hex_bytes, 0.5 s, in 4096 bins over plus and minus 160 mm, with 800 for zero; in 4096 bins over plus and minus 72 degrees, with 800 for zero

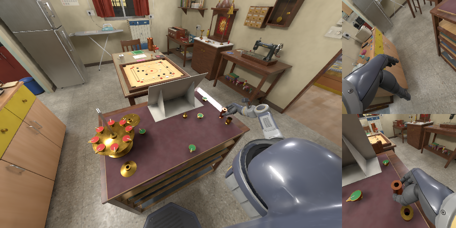R 373 563 581, -65 74 18, 27 0 96, 13, tips 15 26 124, 15 66 125, 6 44 68, -10 40 61, -21 39 55. L -671 461 45, 0 100 0, 50 0 -87, 96, tips 15 12 123, 21 -106 124, 4 -106 125, -13 -107 122, -28 -104 102. Base. Head -25 45. Camera 1445, 0 71 71, 100 0 0

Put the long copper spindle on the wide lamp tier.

9A17B26F58168017D8FF18008008008057F48038028017C880180B7DE7FD8117DE8057FF7FE800800800000800800800800800800800800800800800800800800800800800800800800
